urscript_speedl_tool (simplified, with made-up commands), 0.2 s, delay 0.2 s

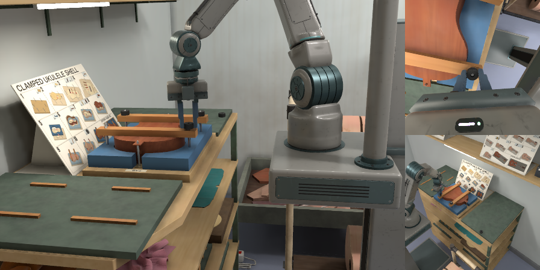R -52 335 1258, 0 100 0, 99 0 10, 27. Base. Camera 1346, -1 28 96, 100 4 0

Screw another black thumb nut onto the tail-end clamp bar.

speedl(in_tool([0.001, 0.001, 0.002, 0.02, -0.03, 2.03]), a=5)
rq_move(254)
set_base([0.000, 0.000, 0.00])
